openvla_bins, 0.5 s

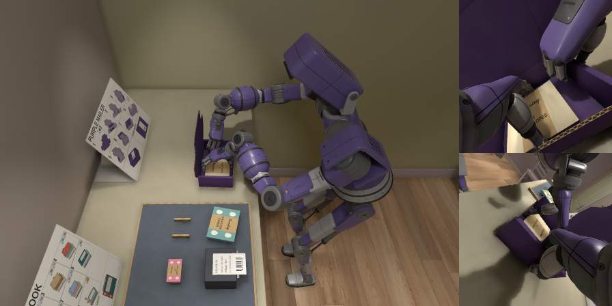R -77 -33 1627, -29 64 71, -1 74 -67, 4, tips 15 41 123, 22 60 124, 4 60 125, -13 59 121. L -52 60 1554, -2 67 74, 100 4 0, 96, tips 15 14 122, 21 -113 120, 4 -110 123, -13 -110 120. Base. Camera 2048, 1 -67 -74

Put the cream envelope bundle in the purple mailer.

128 128 128 128 128 128 0 128 128 128 128 128 128 128 128 128 128 128 128 132 94 80 128 128 129 245 127 125 129 128 130 129 128 131 129 129 130 128 128 128 128
